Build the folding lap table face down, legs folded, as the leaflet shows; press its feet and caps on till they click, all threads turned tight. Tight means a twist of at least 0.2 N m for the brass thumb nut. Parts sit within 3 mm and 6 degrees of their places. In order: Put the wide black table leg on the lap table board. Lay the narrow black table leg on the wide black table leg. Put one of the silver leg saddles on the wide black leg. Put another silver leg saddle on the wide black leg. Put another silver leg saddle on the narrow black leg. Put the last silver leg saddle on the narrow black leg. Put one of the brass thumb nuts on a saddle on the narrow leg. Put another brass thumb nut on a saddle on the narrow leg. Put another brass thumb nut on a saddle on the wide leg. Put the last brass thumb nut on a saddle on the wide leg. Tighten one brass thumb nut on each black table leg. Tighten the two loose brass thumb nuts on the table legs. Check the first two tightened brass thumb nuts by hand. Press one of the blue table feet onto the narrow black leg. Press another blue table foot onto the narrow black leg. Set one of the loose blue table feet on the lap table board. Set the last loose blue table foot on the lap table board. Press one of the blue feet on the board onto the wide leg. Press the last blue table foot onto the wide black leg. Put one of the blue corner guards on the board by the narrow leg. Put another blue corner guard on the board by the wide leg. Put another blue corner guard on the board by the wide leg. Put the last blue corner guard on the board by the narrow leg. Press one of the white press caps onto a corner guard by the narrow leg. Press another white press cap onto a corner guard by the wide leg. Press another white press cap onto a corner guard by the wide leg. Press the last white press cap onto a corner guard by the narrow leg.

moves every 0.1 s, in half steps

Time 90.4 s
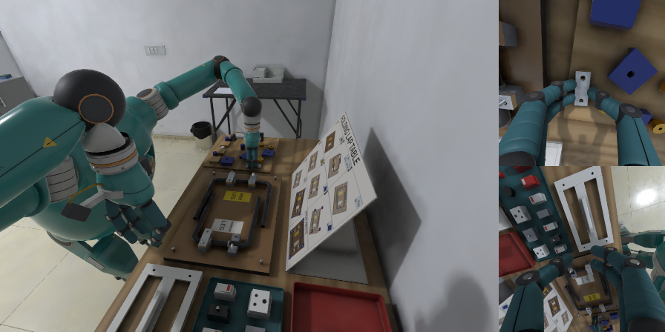C534 R453582321500600500410500544026t500478645i512521647m488520647e395556287 L499635456500600500511500599015t500516646i512485647m488484647e469557522

Lt500499499i500501499m500505500
Lt500500499i500500499m500505500
Lt500496498i500504498m500501499
Lt500492498i500506499m500503499
Li500507498m500503498
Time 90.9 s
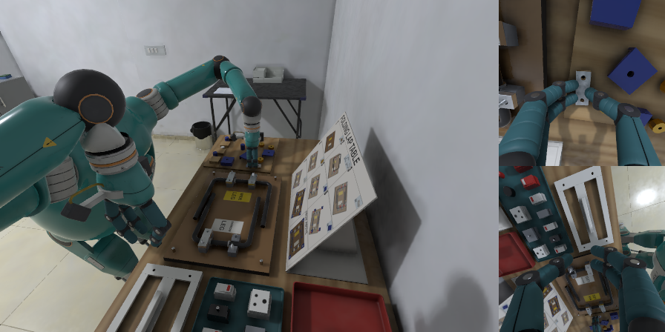C534 R453582320500600500410500544026t500478645i512521647m488520647e395556287 L499635456500600500511500599007t500511644i512488646m488487646e469556522

Lt500494498
Lt500495498i500505499m500503499
Lt500494497i500506498m500503499
Lt500493497m500504499
L500498500t500492496i500507497m500504498
L500478500
L501454498t500490496i500508497m500506498
L500434491500504500500
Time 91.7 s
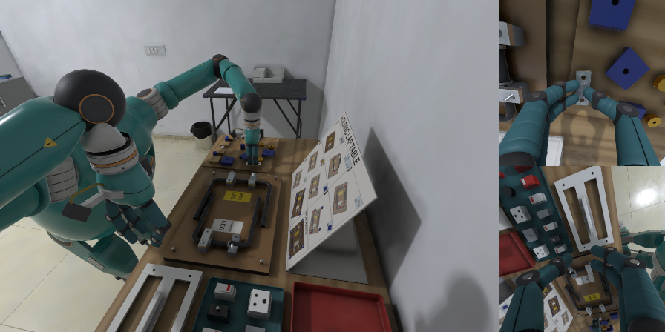C534 R453582321500600500410500544026t500478645i512521647m488520647e395556287 L499630456500600500511500599005t500511644i512489646m488488646e469555522

L497426479500510500500
L491440448502524501500e514470460
L488462415502540501500e530474435
L486482397500550500500
L484494390500554500500
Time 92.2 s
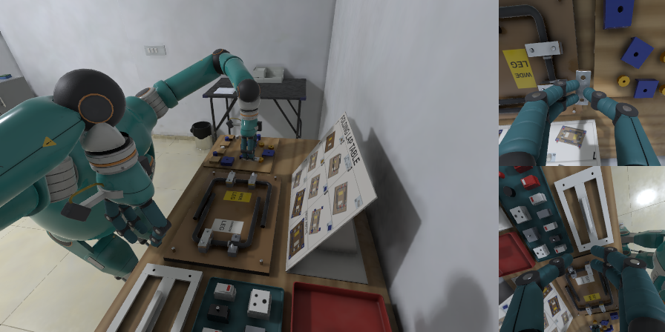C534 R453582320500600500410500544026t500478645i512521647m488520647e395556287 L497617439500600500537500593005t500511645i512488646m488488646e473549510

L484500387500554500500
L484500387500554500500
L484500385497554501500
L484500387497554501500e515504395
L484502390500554500500
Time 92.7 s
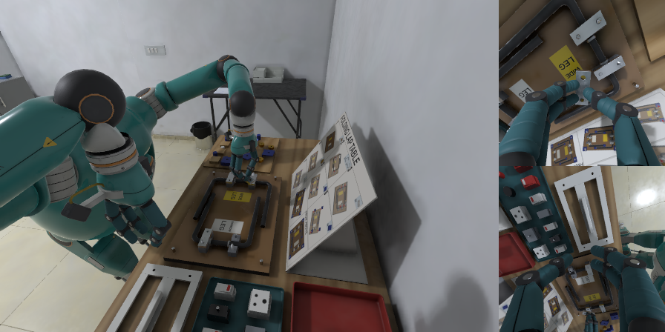C534 R453582321500600500410500544026t500478645i512521647m488520647e395556287 L492617409500600500578500563005t500511645i512488646m488488646e481550482

L484500390498554499500
L483500389498554499500
L483500389498556499500
L483500389498556499500
L484500390498554499500
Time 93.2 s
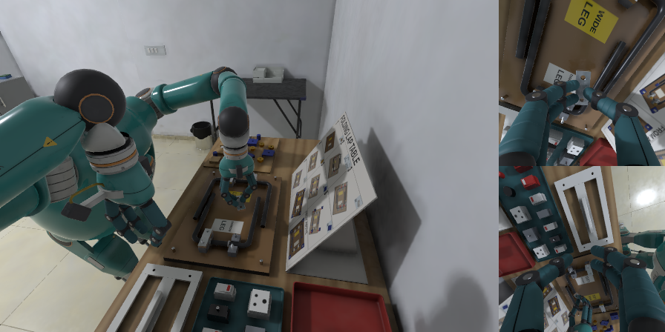C534 R453582321500600500410500544026t500478645i512521647m488520647e395556287 L488617379500600500599500516005t500511645i512488646m488488646e478555453

L485504394500552500500
L485508403498548499500
L490514431498532499500
L497520463499518497500
L500516487
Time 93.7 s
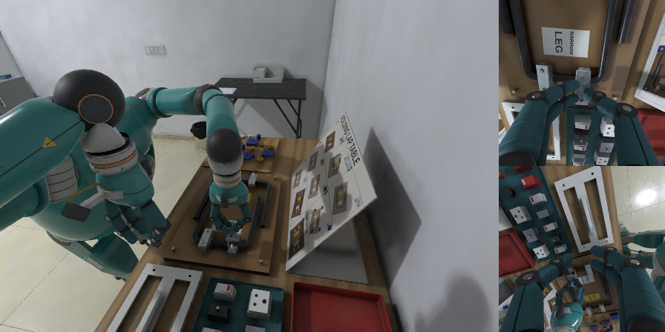C534 R453582320500600500410500544026t500478645i512521647m488520647e395556287 L485620358500600500598500480005t500511645i512488646m488488646e469562430

L502506496498502499500
hold
hold
L500508500
L503516499
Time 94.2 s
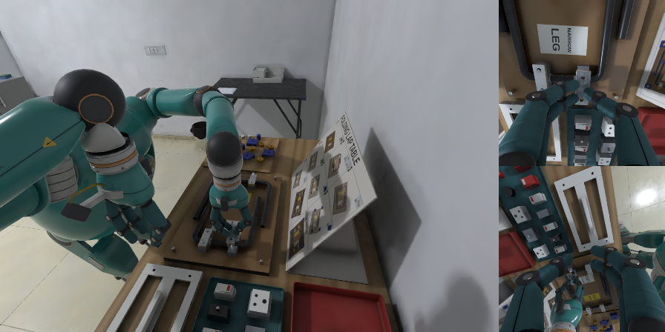C534 R453582321500600500410500544026t500478645i512521647m488520647e395556287 L485621357500600500598500479005t500511645i512488646m488488646e469562430

L503516499500498500500
L500512500
hold
L500502500
hold
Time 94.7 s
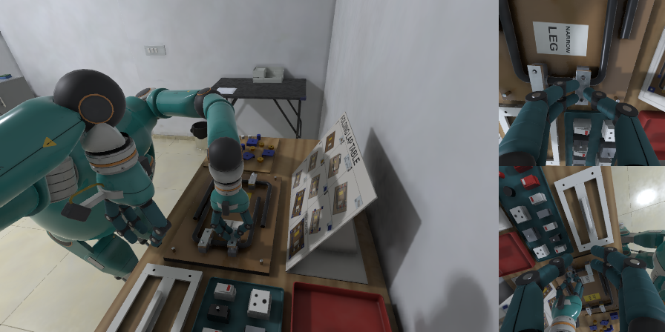C534 R453582321500600500410500544026t500478645i512521647m488520647e395556287 L485624357500600500598500480005t500510645i512488646m488488646e469564430

hold
L500510500
L500518500
L500522500
L500518500
L500512500
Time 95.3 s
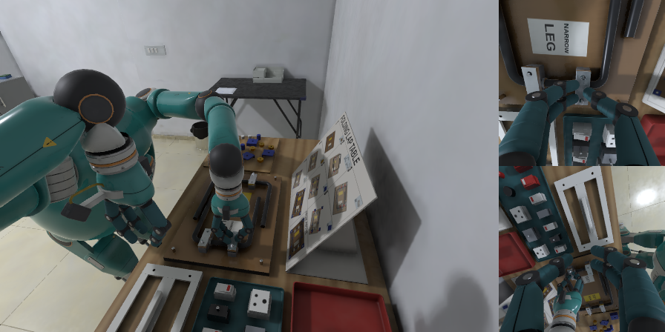C534 R453582321500600500410500544026t500478645i512521647m488520647e395556287 L485628357500600500598500480005t500510645i512488646m488488646e469566430

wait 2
Lt500492496i500508497m500505497
L500500500t500499498i500501499m500500499
Lt500508500i500494500m500494500
Lt500511501i500491500m500491501
Lt500511502i500491501
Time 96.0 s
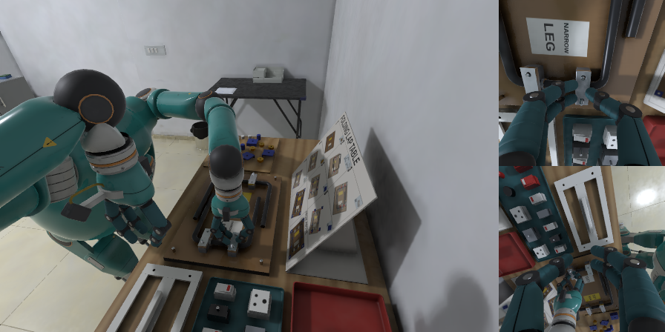C534 R453582321500600500410500544026t500478645i512521647m488520647e395556287 L485628357500600500598500480015t500516644i512485646m488484646e469566430

Lt500506501
L502496501t500505500i500495500m500496500
L501476503t500505500i500494500m500494500
L502456510
L506448536500496500500i500497500
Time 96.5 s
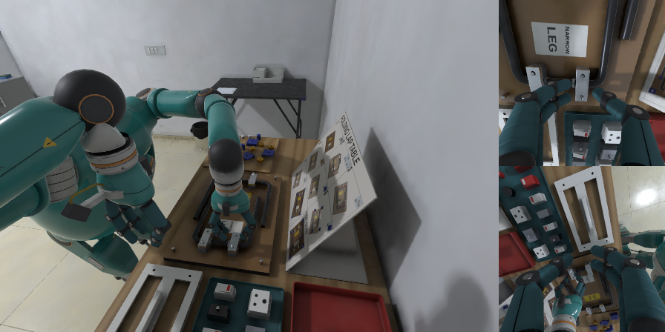C534 R453582320500600500410500544026t500478645i512521647m488520647e395556287 L485624358500600500598500480033t500525645i512475646m488476646e470563431

L513452563500490500500
L517470587500488500500
L520490600500486500500
L522500605502486501500
L522500607502484501500e525484604
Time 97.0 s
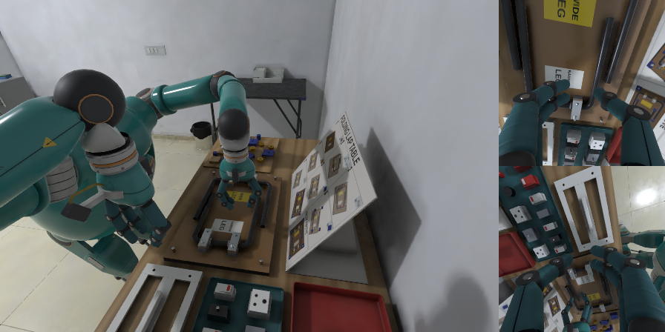C534 R453582321500600500410500544026t500478645i512521647m488520647e395556287 L490617381501600499600499491035t500526645i512474646m488474646e480556455

L522500607502484501500e516484604
L522500607501486503500
L520502606501486503500
L520500606500486500500
L521500608502484501500
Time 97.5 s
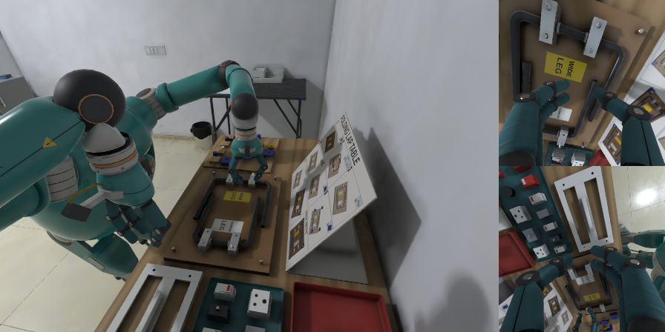C534 R453582321500600500410500544026t500478645i512521647m488520647e395556287 L495617409500600499600500505035t500526645i512474646m488474646e482554483

L521500608502484501500
L522500607502486501500
L522500607502486501500e473498589
L519500608500486500500e466494584
L520500606500486500500
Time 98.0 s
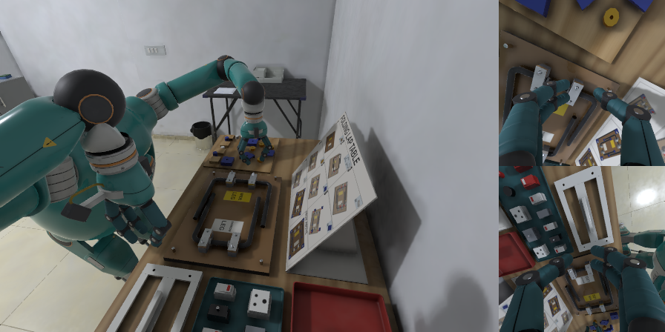C534 R453582321500600500410500544026t500478645i512521647m488520647e395556287 L501617438500600499598500519035t500526645i512474646m488474646e476554509

L520500606502486501500
L521504604502486501500
L517518589500488500500
L513534572500490500500
L509540544502494501500
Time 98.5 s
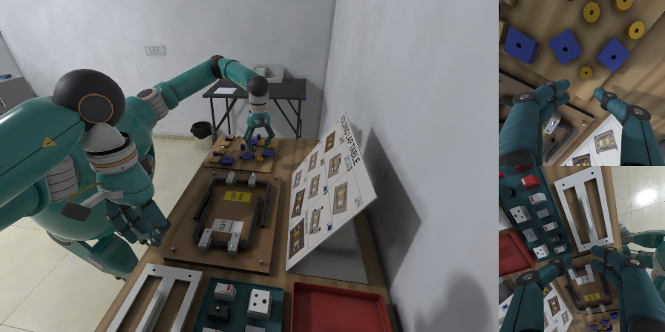C534 R453582321500600500410500544026t500478645i512521647m488520647e395556287 L506621463500600499595500530035t500526645i512474646m488474646e466557527

L505536518
L502522501
hold
hold
hold
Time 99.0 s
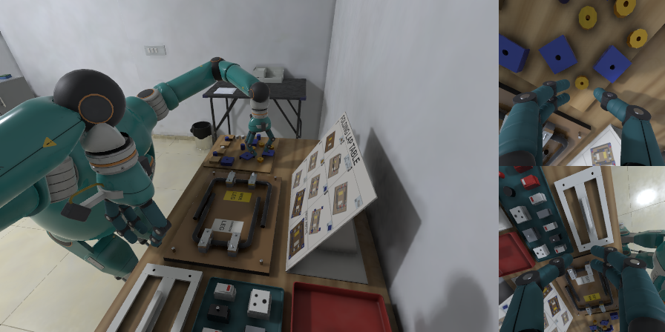C534 R453582321500600500410500544026t500478645i512521647m488520647e395556287 L507626465500600500595500531035t500526645i512474646m488474646e466559528

L500512500
L502526501501498498500
L502534501
L503534499500500500500e503502497
L500530500e504502495
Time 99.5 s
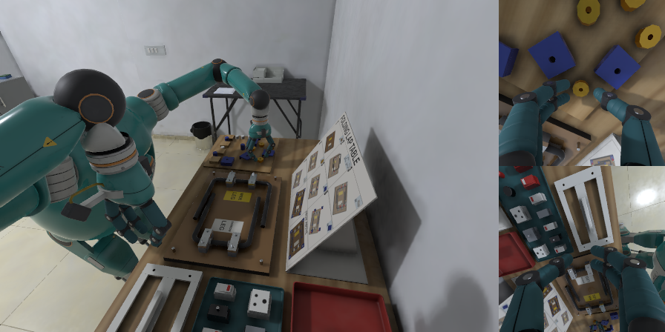C534 R453582321500600500410500544026t500478645i512521647m488520647e395556287 L507633465500600500595500532035t500526645i512474646m488474646e467561527

L500522500
L500514500
L500504500
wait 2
Lt500496500i500504500m500504500
Lt500495500i500505500
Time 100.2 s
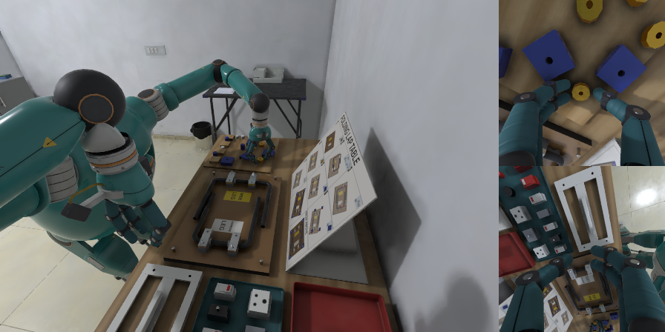C534 R453582321500600500410500544026t500478645i512521647m488520647e395556287 L507635465500600500595500532032t500525645i512476646m488476646e467561527

Lt500495500m500504500
Lt500495500i500505500m500504500
Lt500495500i500505500m500504500
Lt500495500m500504500
Lt500499500i500505500m500504500
Li500499500m500505500
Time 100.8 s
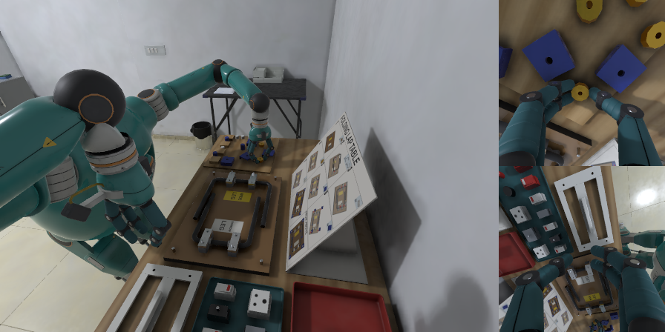C534 R453582321500600500410500544026t500478645i512521647m488520647e395556287 L507635465500600500595500532020t500519646i512482647m488481647e467561527

Lt500491497i500506498m500505498
Lt500481492i500512495m500511496
Lt500478490i500516494m500513494
Lt500484493i500513495m500511496
Li500514495m500512495
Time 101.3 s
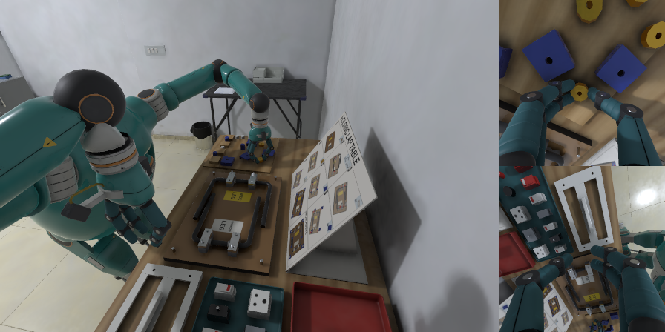C534 R453582321500600500410500544026t500478645i512521647m488520647e395556287 L507635465500600500595500532017t500516645i512482646m488482646e467561527

hold
Lt500484493m500513495
L500496500
L500478500t500483492i500515494m500514495
L501456498t500482492i500516494
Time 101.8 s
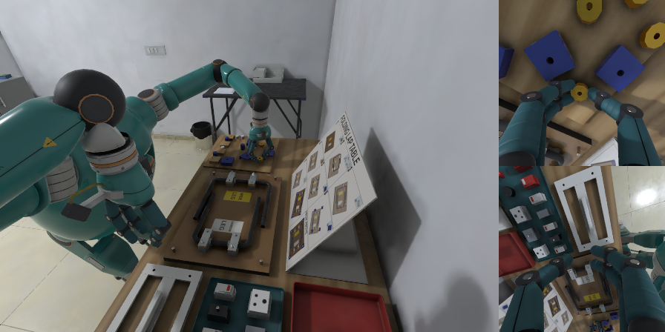C534 R453582321500600500410500544026t500478645i512521647m488520647e395556287 L507634465500600500595500532017t500516645i512482646m488482646e467561527

L499436493
L494428484
L483438459
L474454431t500481492i500517494m500515495
L466476410m500515494e531482446
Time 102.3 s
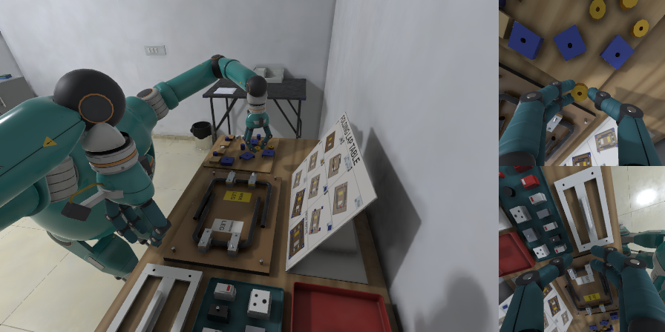C534 R453582321500600500410500544026t500478645i512521647m488520647e395556287 L504618457500600500595500532017t500516645i512482646m488482646e468556523

L464492400t500480491m500516494e536486435
L463500397i500517493e536486426
L461500397i500518493
L462500399t500479491m500517494
L461500397t500478490
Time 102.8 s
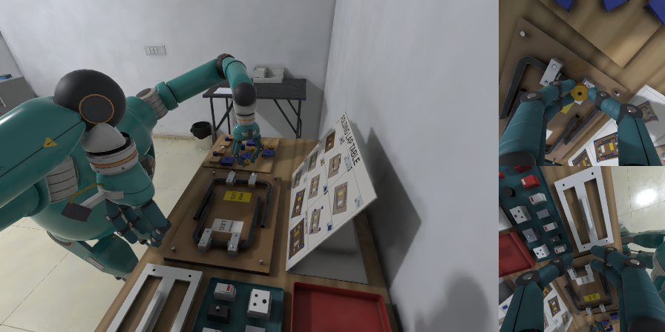C534 R453582321500600500410500544026t500478645i512521647m488520647e395556287 L493617430500600501595500532017t500516645i512483646m488482646e478552503

L461500397i500519492m500517493
L463500397
L462500399
L461500398e502492404
L461498398
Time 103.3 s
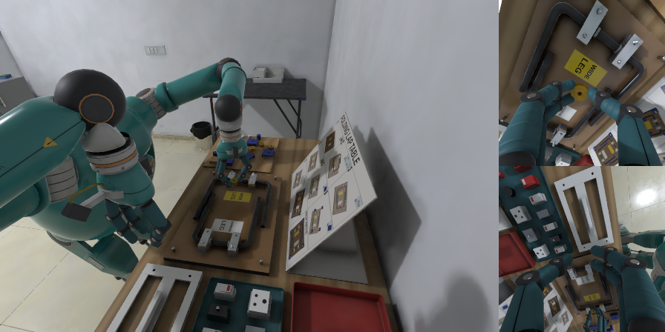C534 R453582321500600500410500544026t500478645i512521647m488520647e395556287 L483617403500600501595500532017t500516645i512483646m488483646e481551477

L461498397
L463500397
L462500399
L461500398
L462500401
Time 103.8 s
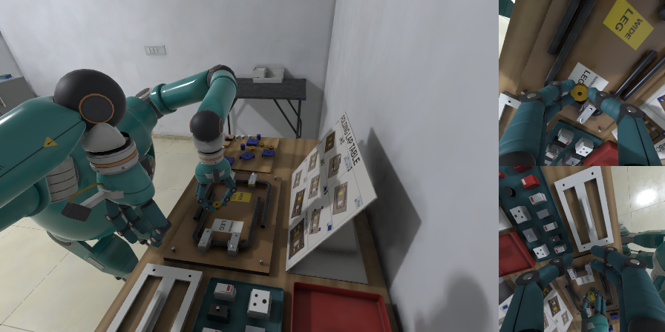C534 R453582321500600500410500544026t500478645i512521647m488520647e395556287 L472617375500600501595500532017t500516645i512483646m488483646e476552449

L464504406
L468510415
L478520442
L487524470
L496518489
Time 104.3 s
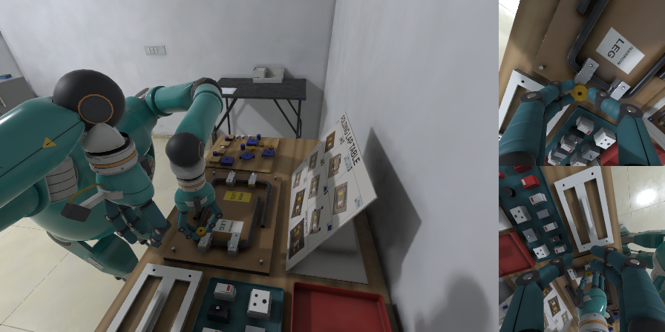C534 R453582320500600500410500544026t500478645i512521647m488520647e395556287 L465621357500600501595499532017t500516645i512483646m488483646e467557431

hold
hold
hold
L500508500
L500518500
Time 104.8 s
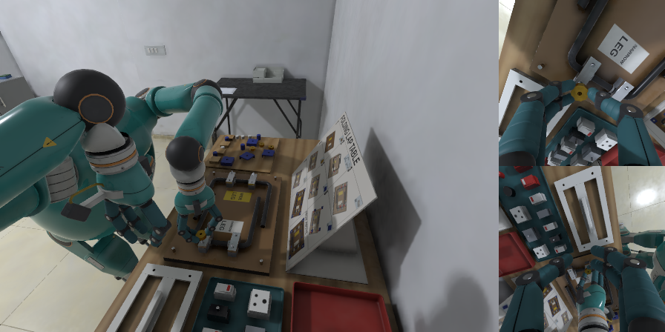C534 R453582321500600500410500544026t500478645i512521647m488520647e395556287 L465623356500600501595499532017t500516645i512483646m488483646e467558431

L500520500
L500514500
hold
L500502500
hold
hold
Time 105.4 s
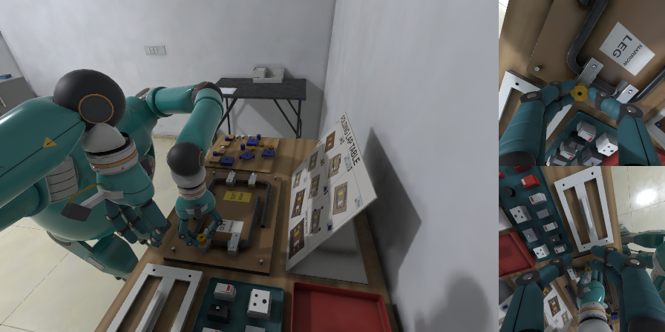C534 R453582321500600500410500544026t500478645i512521647m488520647e395556287 L465625356500600501595500532017t500516645i512483646m488483646e468559430

L500506500
L500510500
L500508500
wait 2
L500502500t500489496i500510497m500509497
L500500500t500499500i500501500m500501500
L500498500t500501500i500499500m500499500
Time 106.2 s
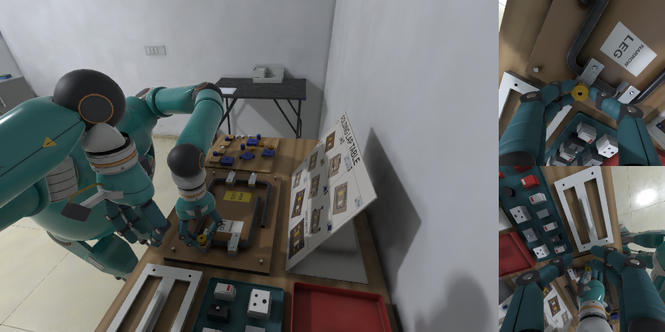C534 R453582321500600500410500544026t500478645i512521647m488520647e395556287 L465626356500600500595500532019t500518646i512482647m488482646e468560431

Lt500502500i500497500m500497500
Lt500503500i500496500m500496500
Lt500505500i500495500m500495500
Lt500505500i500497500
Lm500498500
L499494502t500504500i500498500m500498500
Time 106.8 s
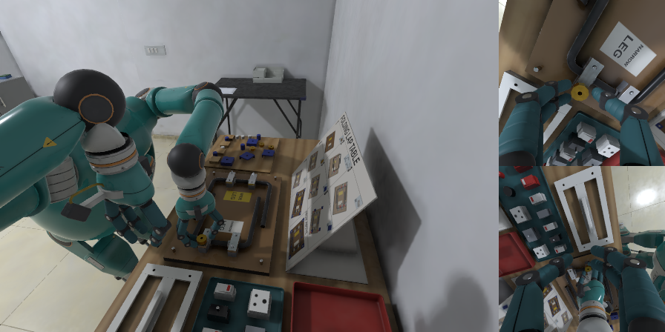C534 R453582321500600500410500544026t500478645i512521647m488520647e395556287 L465626356500600500595499532030t500524646i512477647m488476646e468560431

L501474507500498500500i500498500
L506458520500496500500
L515458549500490500500
L525468575500484500500
L530482593500480500500
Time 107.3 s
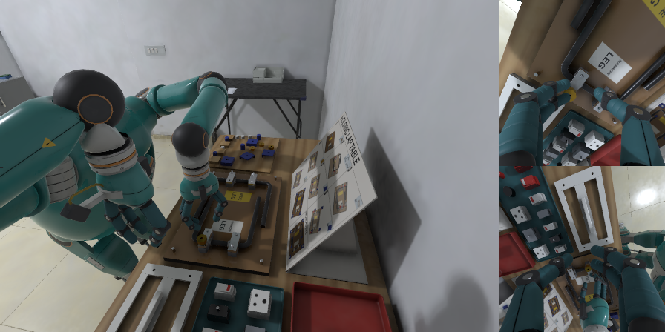C534 R453582320500600500410500544026t500478645i512521647m488520647e395556287 L468618366501600500592499539035t500527646i512475647m488475646e472553441

L533496601500478500500
L533502605500478500500e530482604
L533500605502478501500e520480601
L532500603502478501500
L533502605502478501500
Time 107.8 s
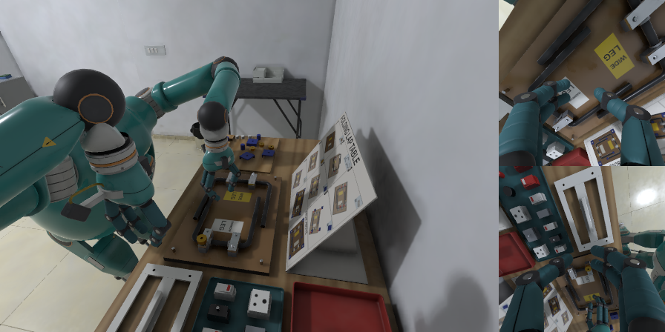C534 R453582321500600500410500544026t500478645i512521647m488520647e394556287 L477617394501600500582499557035t500527646i512475647m488475646e480548468

L533500605502478501500
L534498604500478500500
L532500603500478500500
L531502605502478501500
L533500605502478501500
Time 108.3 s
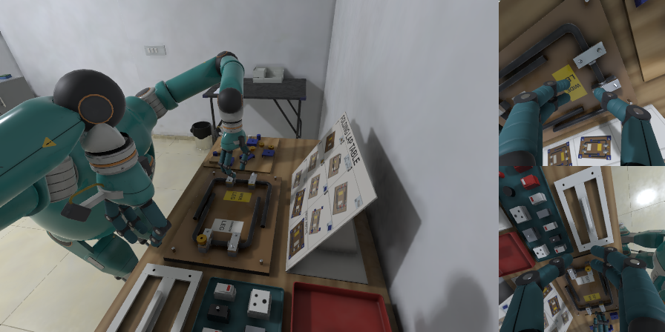C534 R453582321500600500410500544026t500478645i512521647m488520647e394556287 L486617422501600500569500572035t500527646i512475647m488475646e478549496

L533500605502478501500
L533500605502478501500e465504587
L533500605500478500500e458500582
L532500603500478500500
L531500605502478501500
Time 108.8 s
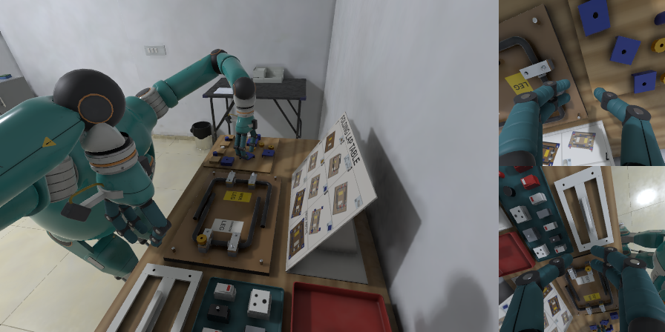C534 R453582321500600500410500544026t500478645i512521647m488520647e394556287 L495617450500600500553500585035t500527646i512475647m488475646e468550520

L531500605502478501500
L531500605500478500500
L531500605500478500500
L531500605502478501500
L532500603502478501500
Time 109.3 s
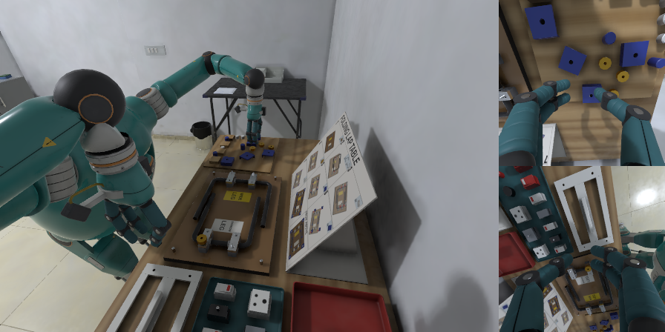C534 R453582321500600500410500544026t500478645i512521647m488520647e394556287 L504617478500600500534500594035t500527646i512475647m488475646e456554536

L531506600501480498500
L526522587501482498500
L518536566502486501500
L512540536502492501500
L505532513
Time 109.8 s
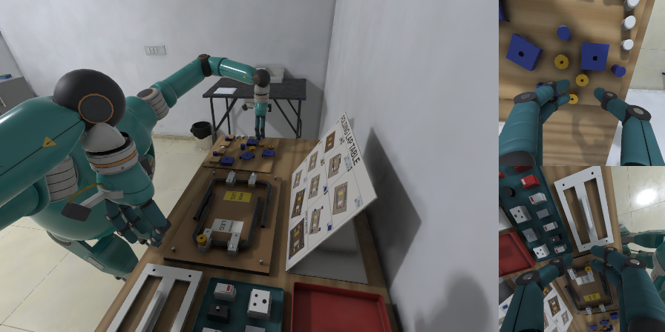C534 R453582321500600500410500544026t500478645i512521647m488520647e394556287 L510623498499600500520500598035t500527646i512475647m488475646e450558542

L501518503
hold
hold
L499512497e498494499
L499526497
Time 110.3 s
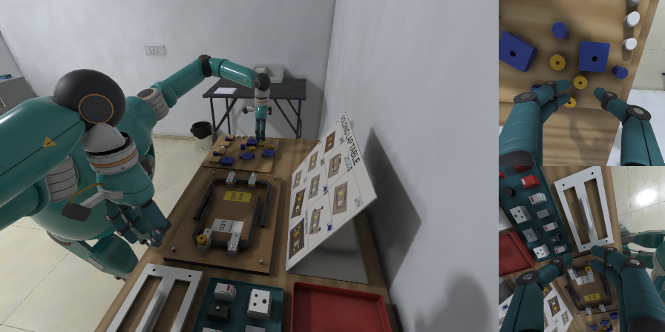C534 R453582321500600500410500544026t500478645i512521647m488520647e395556287 L510627498500600500520500598035t500527646i512475647m488475646e450558542

L499532497
L500534500
L500530500
L500524500
L498514499
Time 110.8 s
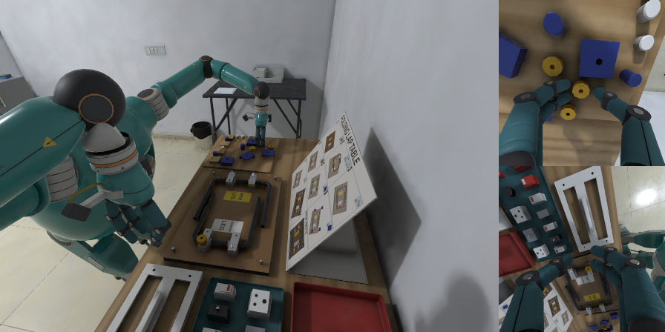C534 R453582321500600500410500544026t500478645i512521647m488520647e395556287 L510635498500600500520500598035t500527646i512475647m488475646e452559541

hold
hold
hold
Lt500494500i500505500m500504500
hold
Lt500494500i500505500m500504500
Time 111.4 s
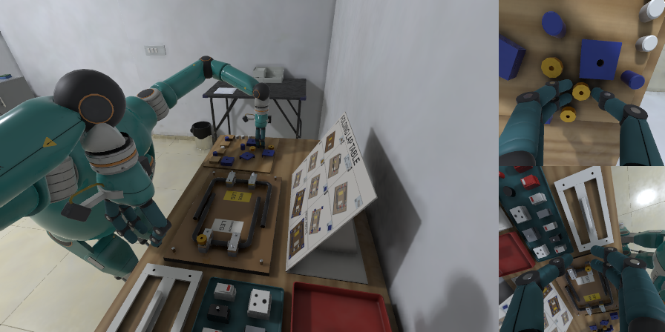C534 R453582321500600500410500544026t500478645i512521647m488520647e395556287 L510635498500600500520500598027t500522646i512479647m488478646e452559541

Lt500494500i500505500m500504500
Lt500494500i500505500m500504500
Lt500494500i500505500m500504500
Lt500500499i500500499m500504500
Li500500499m500504500
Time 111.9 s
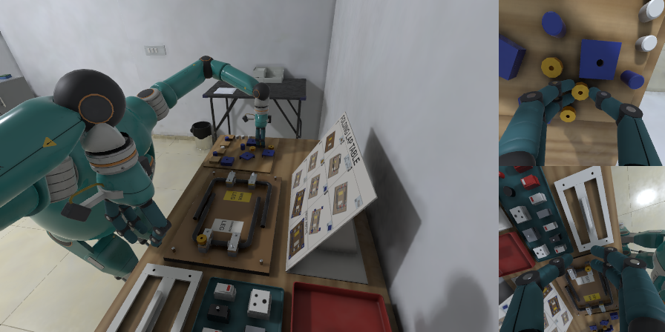C534 R453582321500600500410500544026t500478645i512521647m488520647e395556287 L510635498500600500520500598020t500519646i512481647m488482647e452559541

Lt500493497i500505498m500502499
Lt500483494i500512497m500508497
Lt500479492i500515495m500511495
Lt500482493
Li500516494m500513495
